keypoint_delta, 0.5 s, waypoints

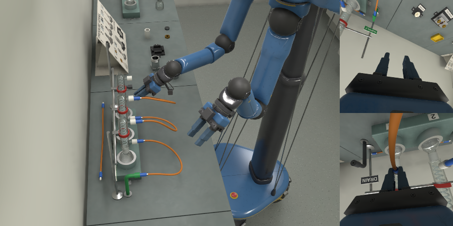R -139 1222 1369, -75 66 -9, 13 1 -99, 13. L 99 977 881, -62 71 -35, 49 0 -87, 38. Base. Camera 2213, 1 70 72, 100 -1 0

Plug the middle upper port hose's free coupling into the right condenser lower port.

R500498501503503486500502512 L494502499500501501500501501 B502500500
